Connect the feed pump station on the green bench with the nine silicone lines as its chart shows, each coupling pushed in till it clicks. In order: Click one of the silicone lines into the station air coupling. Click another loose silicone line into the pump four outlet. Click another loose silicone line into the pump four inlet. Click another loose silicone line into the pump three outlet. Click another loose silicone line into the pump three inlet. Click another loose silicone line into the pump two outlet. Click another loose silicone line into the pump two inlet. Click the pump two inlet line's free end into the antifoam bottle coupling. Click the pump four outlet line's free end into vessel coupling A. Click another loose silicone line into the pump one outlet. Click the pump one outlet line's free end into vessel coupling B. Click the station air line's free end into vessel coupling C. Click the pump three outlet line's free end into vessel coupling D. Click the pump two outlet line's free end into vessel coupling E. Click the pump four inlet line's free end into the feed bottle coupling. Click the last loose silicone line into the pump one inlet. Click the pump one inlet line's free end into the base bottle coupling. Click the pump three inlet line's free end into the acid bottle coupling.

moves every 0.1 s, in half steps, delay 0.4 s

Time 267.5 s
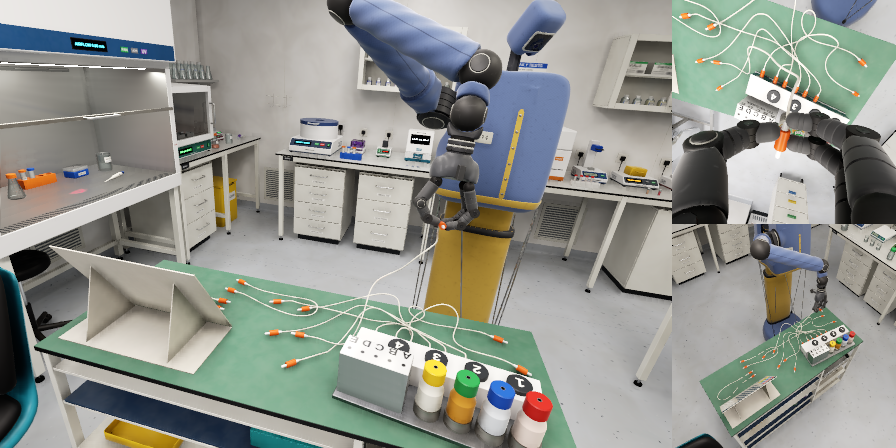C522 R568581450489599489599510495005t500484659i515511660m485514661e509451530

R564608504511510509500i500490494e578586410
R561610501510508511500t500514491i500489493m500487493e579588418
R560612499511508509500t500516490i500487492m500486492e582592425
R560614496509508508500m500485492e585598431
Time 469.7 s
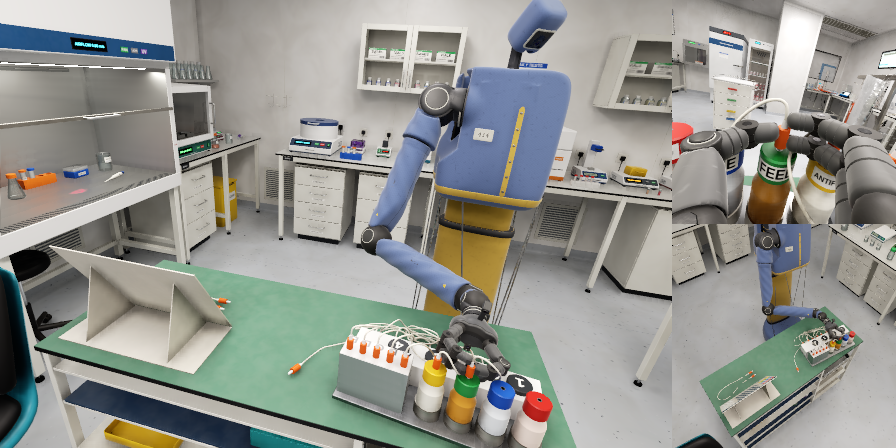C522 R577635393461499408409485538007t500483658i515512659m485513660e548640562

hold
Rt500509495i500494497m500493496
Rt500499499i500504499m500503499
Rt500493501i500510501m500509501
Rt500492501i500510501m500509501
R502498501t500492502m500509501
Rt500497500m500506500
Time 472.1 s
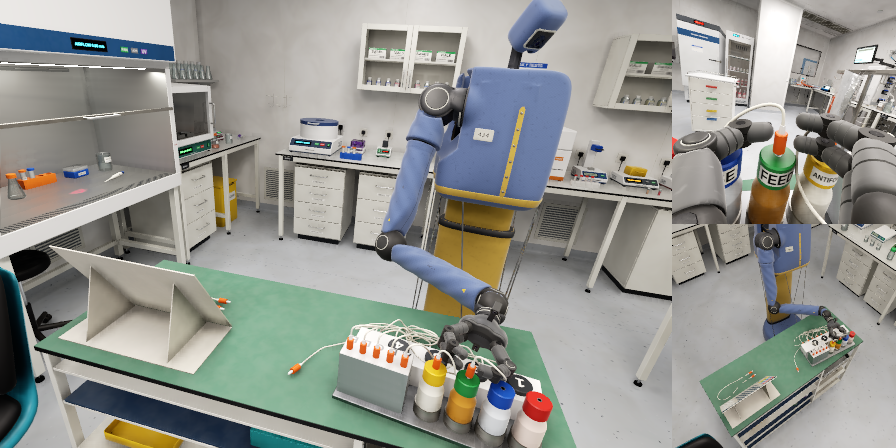C522 R577634393447500415416486552024t500476658i515523660m485523660e562642556

R503496499t500504500i500495500m500495500
R502496497e494494491
R502494497t500504500i500495500m500495500
Rt500503500i500495500m500495500
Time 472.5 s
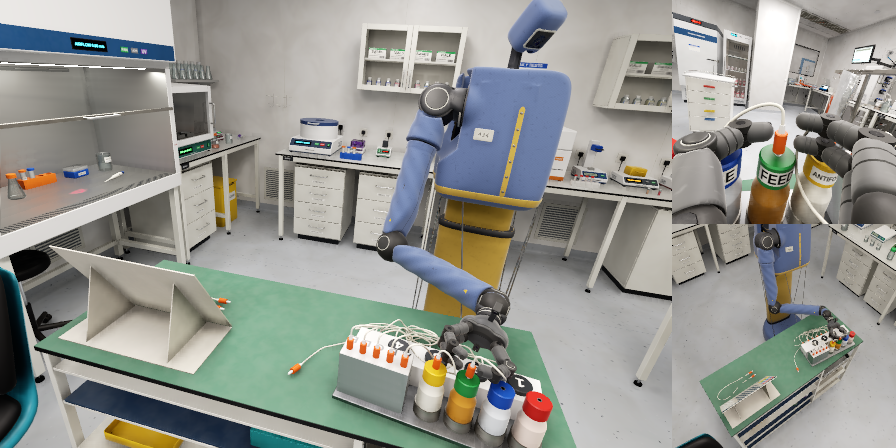C522 R577634393447500415416486553024t500476658i515523660m485523660e563643556

Rt500503500i500495500m500495500
Rt500503500i500495500m500495500
Rt500498500i500495500m500499500
Ri500495500
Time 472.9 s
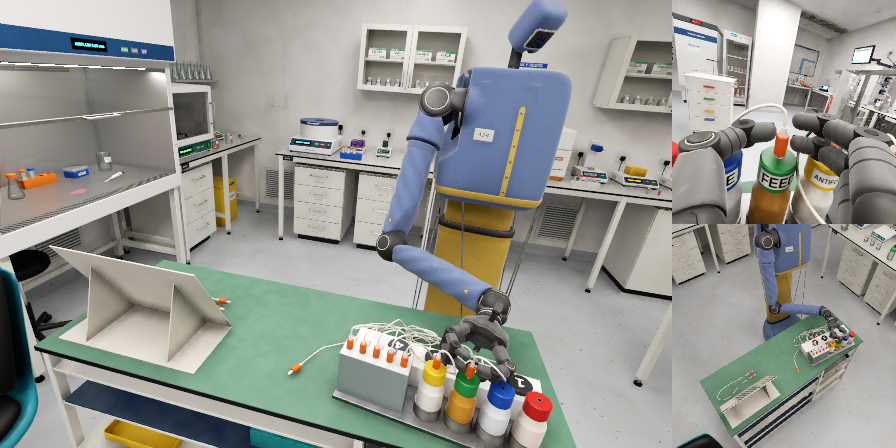C522 R577633392447500415416486553015t500480658i515518660m485518660e562642555

Ri500495500m500500499
Ri500495500
Ri500495500
Ri500494499
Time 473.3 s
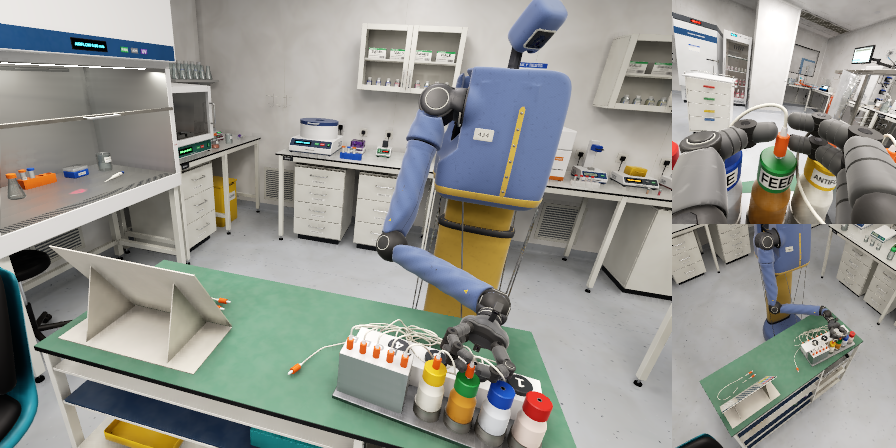C522 R577633392447500415416486553011t500480659i515513660m485515661e562642555

Ri500494499
Rt500504499i500498498m500498499
Rt500507498i500497498m500496499
Rt500506498m500497499
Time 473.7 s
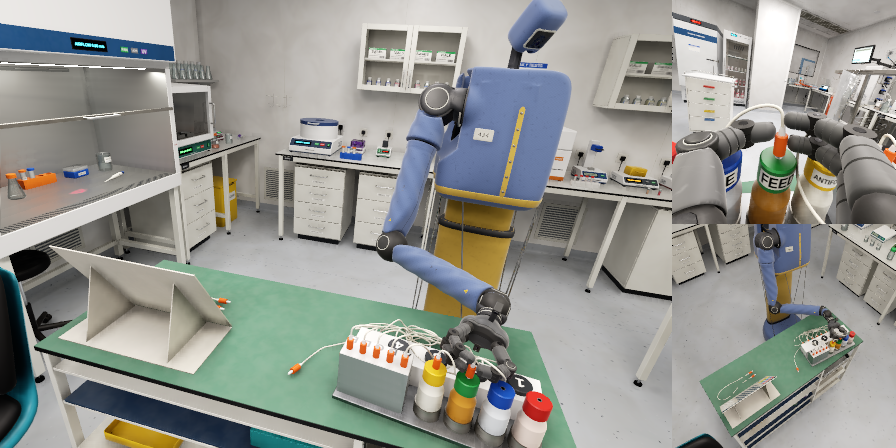C522 R577633392447500415416486553010t500479659i515508661m485515660e562642555

hold
R502498501m500497499
R502500501
R503504502t500505498
R503508502i500496498
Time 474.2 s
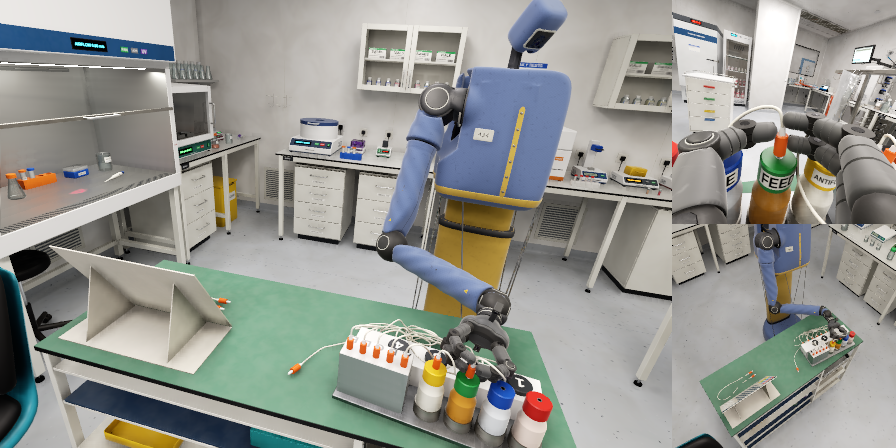C522 R577633392447500415416486553007t500481659i515507661m485514660e562642555

R502512501t500506497i500495497m500496498
R502516501t500507497i500494497m500495498
R502518501
Rt500508496i500493496m500494497
Rt500508496i500492496m500493497
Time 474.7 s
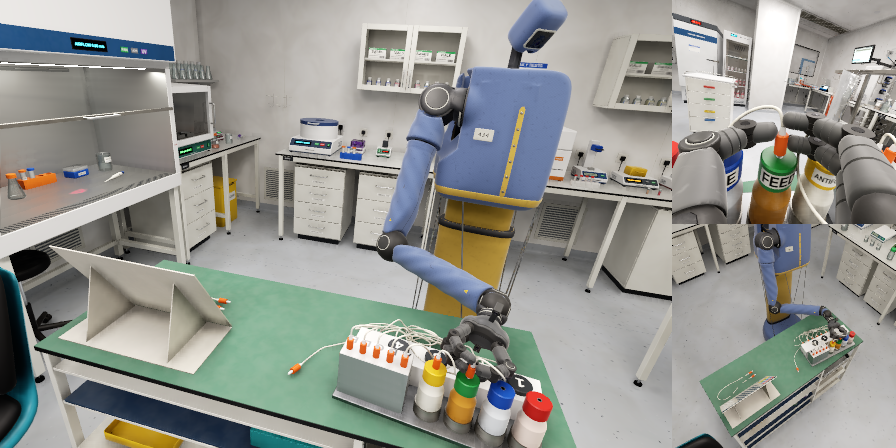C522 R577633392447500415416486553007t500481659i515507661m485514660e563642555

R503502502
R503498502
hold
hold
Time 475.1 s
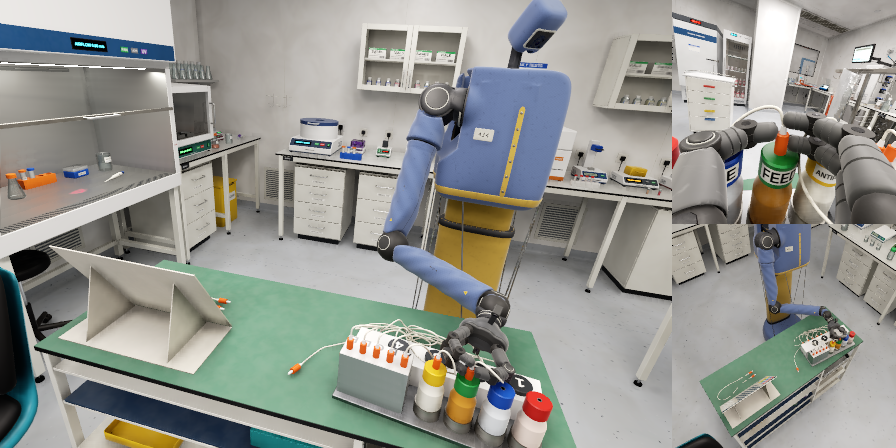C522 R577635392447500415416486553007t500482659i515507661m485514660e563642555

R503496502
R502494501
hold
hold
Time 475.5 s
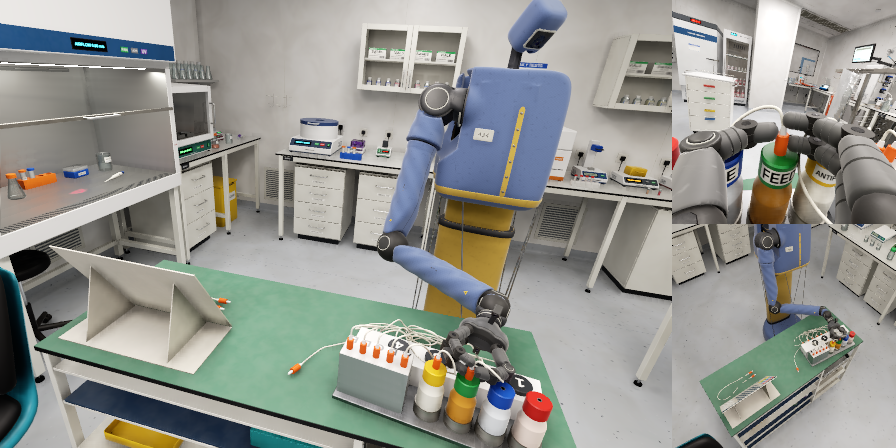C522 R577635392447501415416486553006t500482659i515507661m485514660e563642555

hold
R503494502
R503492502
R502492501
Ri500494497m500494498
Rt500506497m500495498
hold
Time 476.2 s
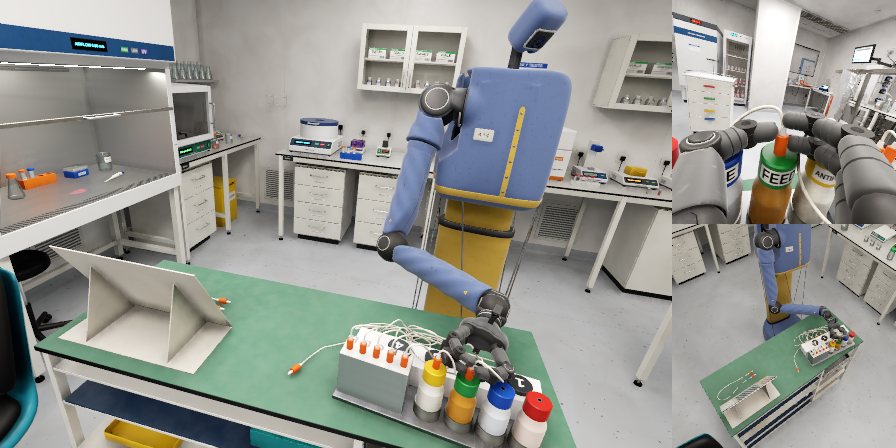C522 R577635392447500415416486553006t500482659i515507661m485514660e563642555

Ri500495497
Rt500504498i500500498m500499499
R503496502t500498499i500509499m500505499
Rt500495500i500515500m500509500
R503498502t500494500i500514500m500509500
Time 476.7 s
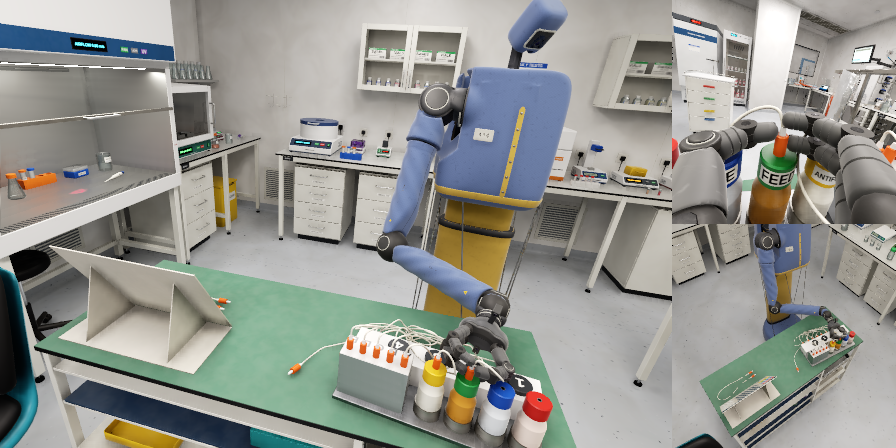C522 R577635393447500415416486553006t500482659i515507661m485513660e563642555

R507498507t500495500
R514496516t500496500i500504500m500502500
R519492526e502504508
R525488535e502506511
R529486543
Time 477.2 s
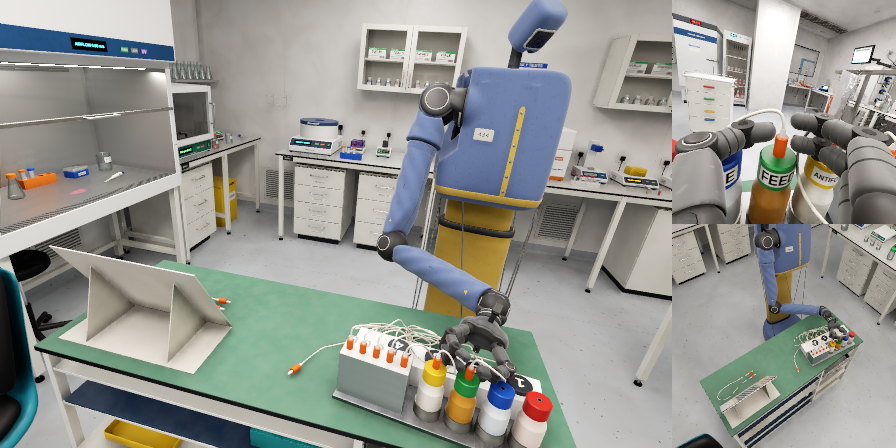C522 R577634393447500415416486553019t500478658i515519660m485521660e563642555

R532486547e527522532
R529486543500502500500t500501500e542526539
R525488535e534520529
R513492520t500502500
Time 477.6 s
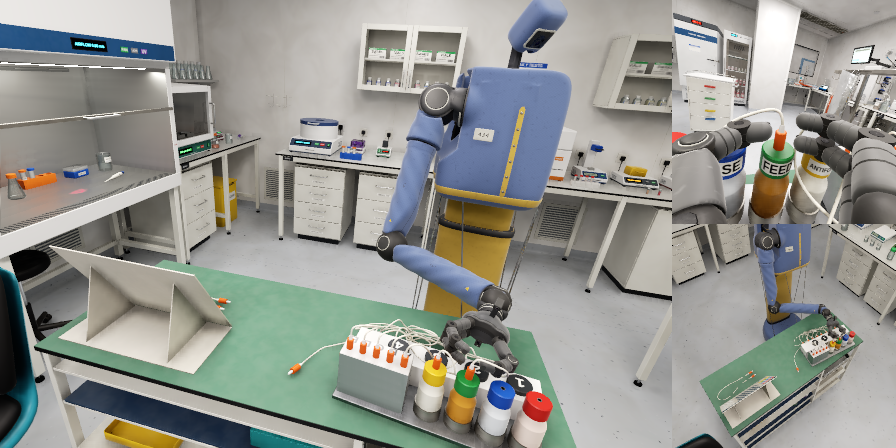C522 R580633398447500415416486553026t500475658i515523660m485523660e563644558

R506496506
hold
hold
hold
